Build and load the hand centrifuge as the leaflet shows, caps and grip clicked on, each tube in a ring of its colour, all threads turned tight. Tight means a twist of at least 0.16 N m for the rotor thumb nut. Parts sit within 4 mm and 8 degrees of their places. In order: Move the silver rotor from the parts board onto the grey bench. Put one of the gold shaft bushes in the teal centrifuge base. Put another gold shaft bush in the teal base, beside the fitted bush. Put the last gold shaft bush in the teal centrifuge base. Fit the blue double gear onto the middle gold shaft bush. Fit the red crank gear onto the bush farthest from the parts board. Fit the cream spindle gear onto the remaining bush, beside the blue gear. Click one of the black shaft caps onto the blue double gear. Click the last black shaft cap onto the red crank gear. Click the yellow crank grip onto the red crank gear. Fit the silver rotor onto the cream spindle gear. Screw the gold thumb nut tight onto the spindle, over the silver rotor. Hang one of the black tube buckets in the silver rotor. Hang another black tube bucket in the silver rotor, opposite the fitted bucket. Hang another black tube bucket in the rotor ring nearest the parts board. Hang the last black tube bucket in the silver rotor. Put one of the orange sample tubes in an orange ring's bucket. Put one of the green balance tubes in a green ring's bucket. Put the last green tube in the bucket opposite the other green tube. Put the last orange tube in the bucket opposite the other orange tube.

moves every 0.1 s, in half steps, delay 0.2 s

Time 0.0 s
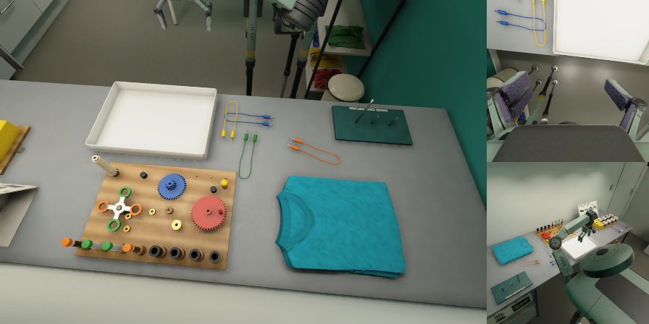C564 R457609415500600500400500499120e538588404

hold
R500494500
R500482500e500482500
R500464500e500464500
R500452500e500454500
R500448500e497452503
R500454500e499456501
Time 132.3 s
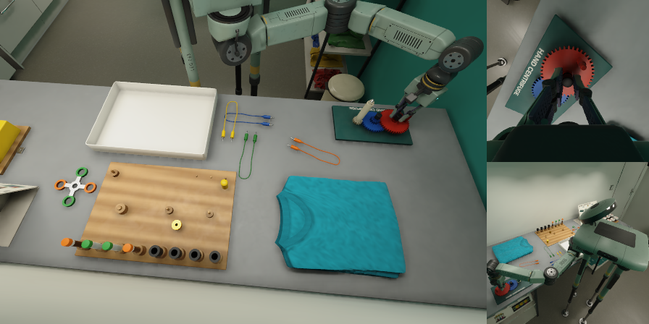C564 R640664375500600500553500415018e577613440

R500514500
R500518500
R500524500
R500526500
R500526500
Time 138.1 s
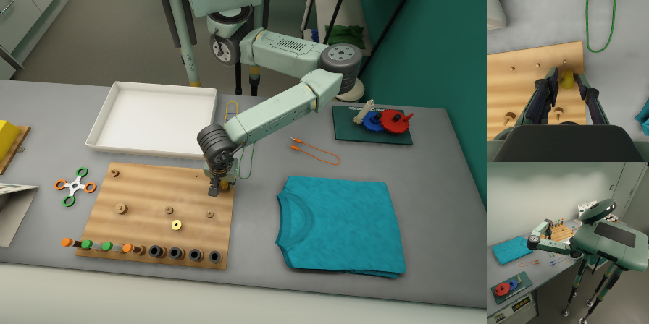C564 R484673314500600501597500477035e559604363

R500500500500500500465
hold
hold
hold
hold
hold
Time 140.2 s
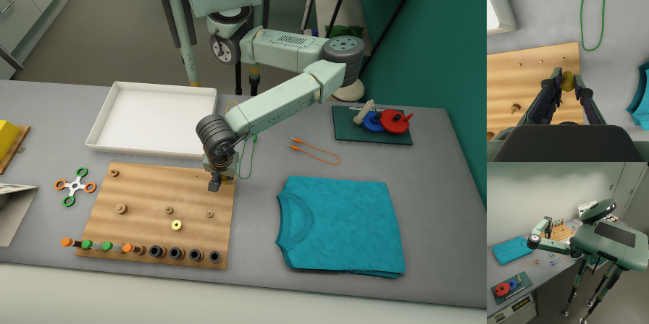C564 R487659315500600500597500477020e560597368

R610438540
R620458543
R626470546
R626484546
R626492546
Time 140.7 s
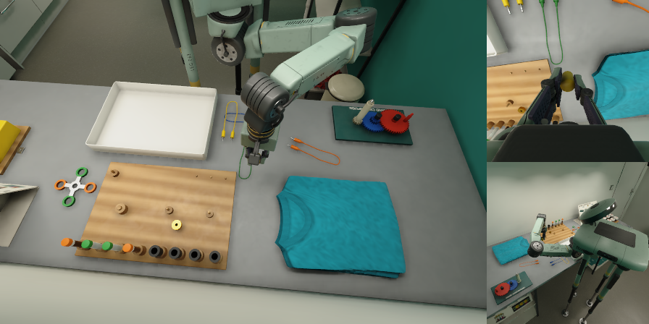C564 R515643325500600500597500477020e572596394

R628496546500500500500e517508610
R630500547e505498605
R629502549
R624502547e496502582
R627502544e488486576
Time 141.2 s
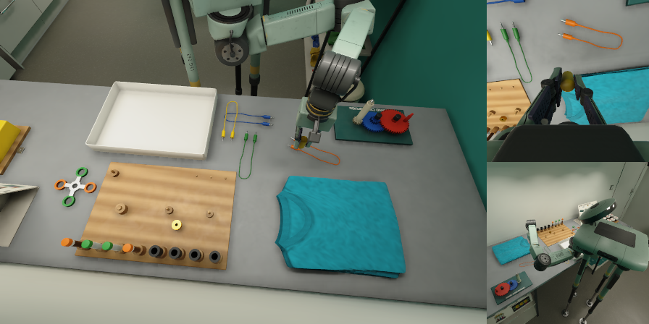C564 R549642338499600500597501477020e577600422

R626500546
R626500546
R626500546
R626502546e490490529
R626502546e488480522
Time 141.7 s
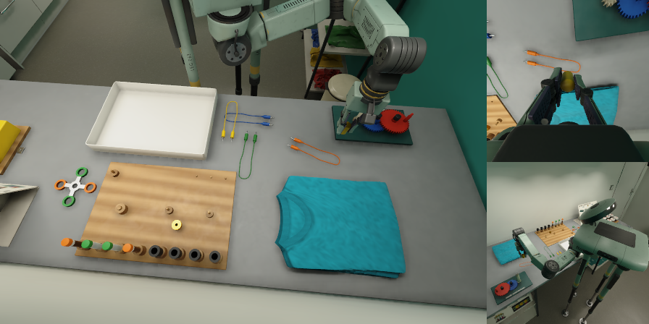C564 R587642352499600500597501477020e575601438

R628500546
R628500546
R627502544
R628502546
R627502544
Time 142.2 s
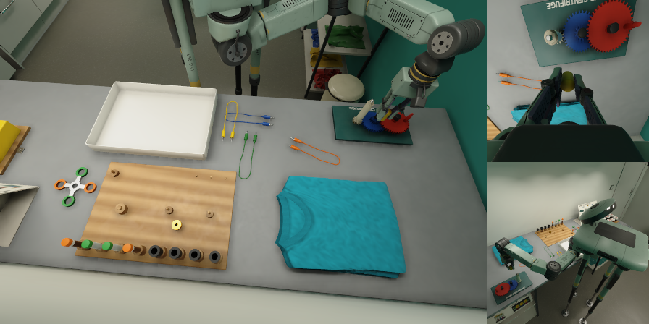C564 R618642363498600500597501477020e574600439

R625504543
R605514536
R579526526
R545538513
R519546503
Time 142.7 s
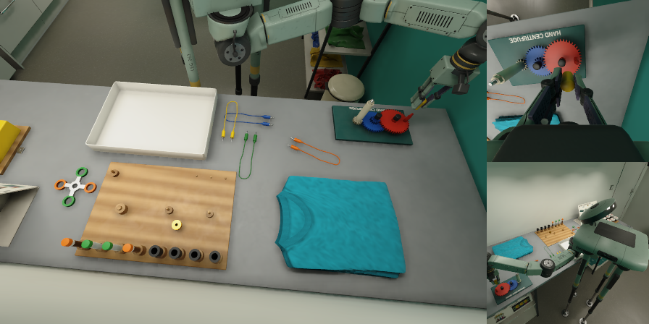C564 R647645374499600500597501477020e577602427

R503534497
hold
hold
hold
hold
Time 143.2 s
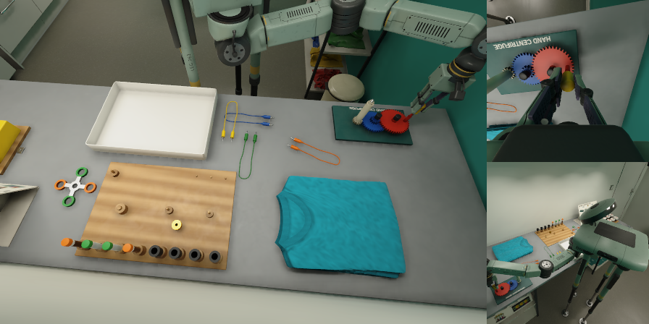C564 R649651374500600500597500477020e578606427

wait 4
R500502500
R499506501
R500510503500500497500
R501512501
R500512500
R499512499
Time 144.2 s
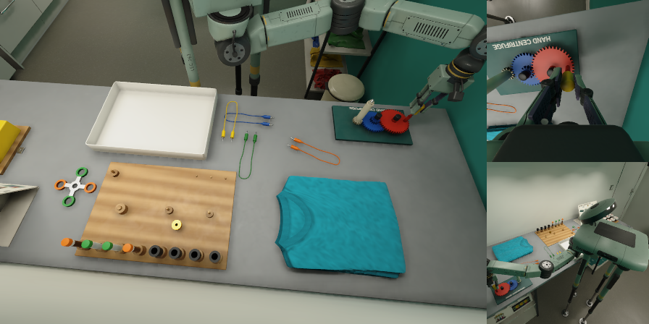C564 R649653374501600500597499477020e578606429

R500512500
R500512500
R500512500
R500512500
R500510500
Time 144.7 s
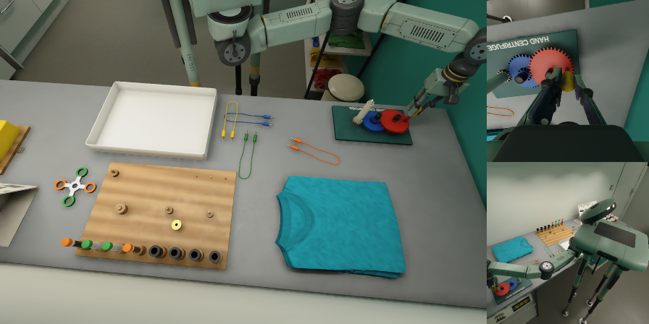C564 R649656374501600500597499477020e578608430

R499510501
R499514501
R499518501
R500524500
R500526500
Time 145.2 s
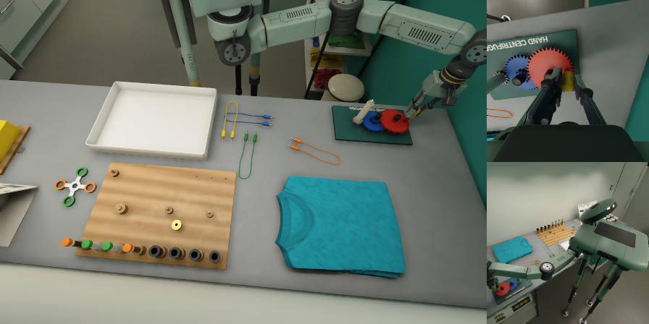C564 R649657374502600500597498477020e578609430

hold
hold
R499528501
R499532501
R499538501
R499542499
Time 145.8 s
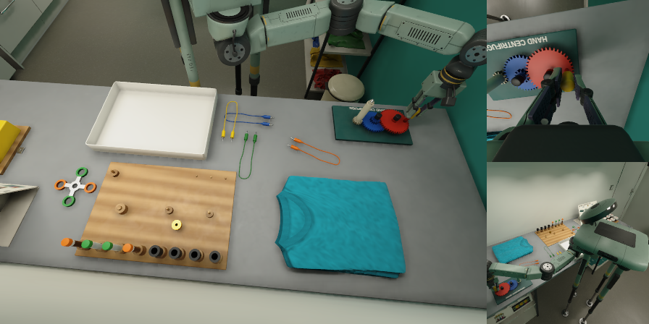C564 R649658374502600499597498477020e578609430

R497544500
R497546500
hold
R497542500
R497542500
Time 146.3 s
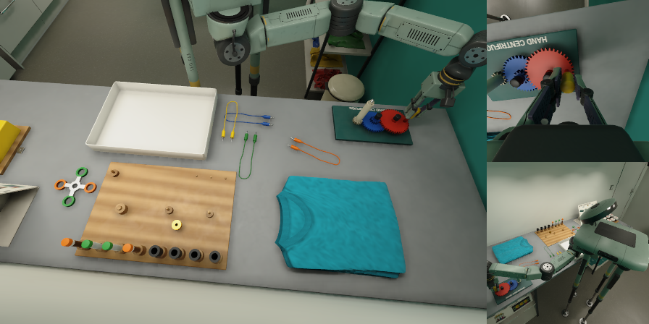C564 R649659374502600499597498477021e578610430

R497544500
R497546500
hold
hold
hold
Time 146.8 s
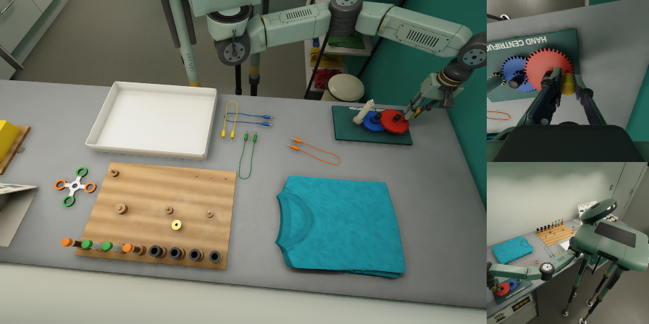C564 R649660374501600499597498477021e578610430

R500498500
R497494500
hold
R499494501
hold
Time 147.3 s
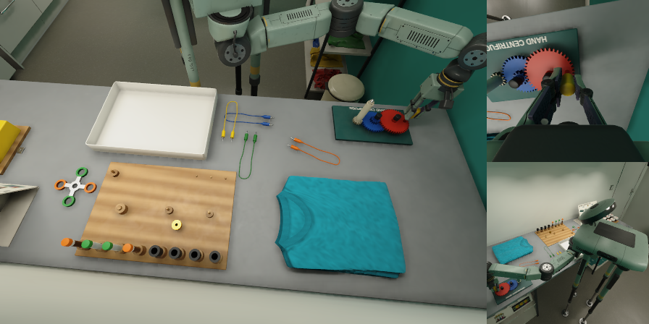C564 R649660374501600500597499477020e578610430

hold
R500498500501500501515
R500496500
R499474499
R496446499
